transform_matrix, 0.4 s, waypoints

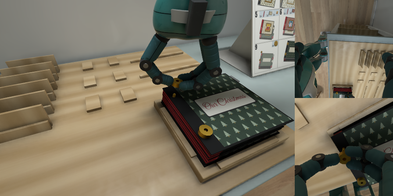R 354 -156 91, 0 0 -100, -43 -90 0, 8, tips 0 -15 129, 12 10 131, -12 10 131. L 289 343 354, 1 0 -100, 100 0 1, 126, tips 0 75 145, 12 -74 147, -12 -74 147. Base. Head -22 42. Camera 186 -31 244, 69 -28 -67, -37 -93 0
right matrix: 0.904 -0.427 0.001 0.354 -0.427 -0.904 0.003 -0.156 0.000 -0.004 -1.000 0.091; gripper: 0.008; thumb: 0.000 -0.015 0.129; index: 0.012 0.010 0.131; middle: -0.012 0.010 0.131
left matrix: -0.004 1.000 0.008 0.289 1.000 0.004 0.002 0.343 0.002 0.008 -1.000 0.354; gripper: 0.126; thumb: 0.000 0.075 0.145; index: 0.012 -0.074 0.147; middle: -0.012 -0.074 0.147
base: 0.000 0.000 0.000
head: -0.384 0.734

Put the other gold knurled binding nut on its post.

right matrix: 0.901 -0.435 0.006 0.354 -0.435 -0.901 -0.008 -0.154 0.009 0.005 -1.000 0.081; gripper: 0.000; thumb: 0.000 -0.009 0.126; index: 0.012 0.005 0.128; middle: -0.012 0.006 0.129
head: -0.382 0.733
